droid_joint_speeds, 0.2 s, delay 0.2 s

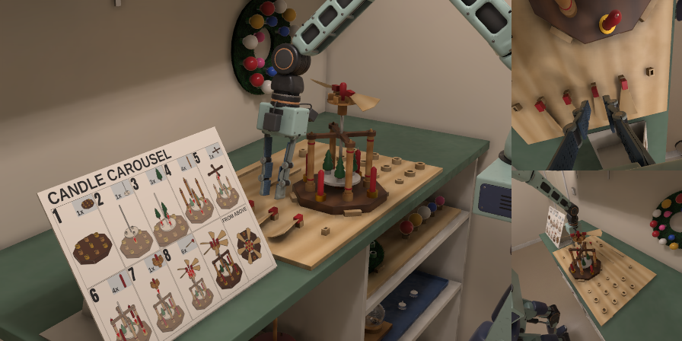R joints -23 38 -3 98 22 41 94, 513 244 91, 0 23 -97, -100 1 0, 28. Torso joints 415. Base. Camera -272 1395 649, 55 -76 -35, -81 -59 0

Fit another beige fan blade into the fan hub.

[0.04, 0.17, 0.05, 0.02, 0.06, -0.19, -0.10, 0.80, 0.001, 0.000, 0.000, 0.00]
